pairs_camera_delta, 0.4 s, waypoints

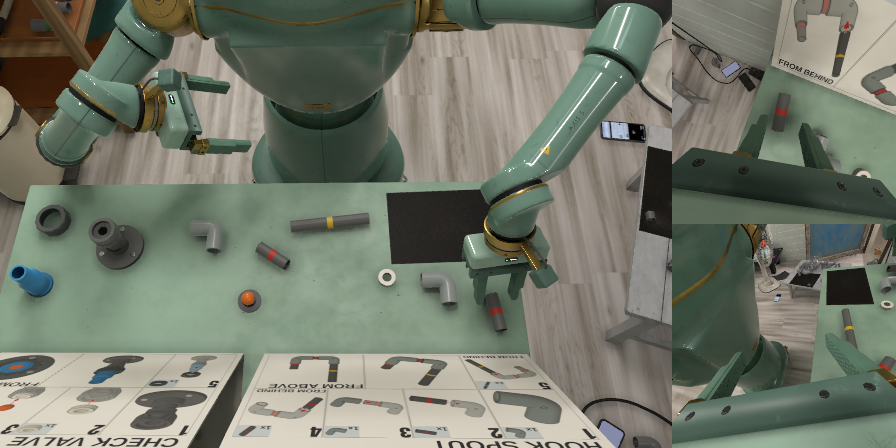R -169 -174 851, 78 -5 63, 35 86 -37, 110. L 253 109 835, 8 71 70, -99 13 -2, 44. Base. Camera 867, -3 -41 -91

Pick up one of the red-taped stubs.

R: position x=+0 y=+0 z=+0 | L: position x=+7 y=+17 z=+31 | base forward=+0 left=+0 turn_left=+0.0
